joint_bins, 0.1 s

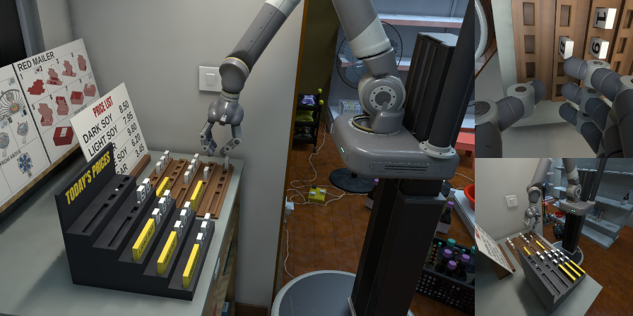R joints 13 22 2 126 -6 25 -10, 527 -89 967, 18 -2 -98, 97 -14 18, 16, tips 0 -21 176, 30 19 178, 0 19 179, -30 18 178. Torso joints 822. Base. Camera 478 1088 1541, -1 -89 -46, -100 -1 4

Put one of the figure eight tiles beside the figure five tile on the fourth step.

138 130 130 130 131 123 120 27 128 128 128 128 128 128 128 128 128 128 128 128 128 128 128 128
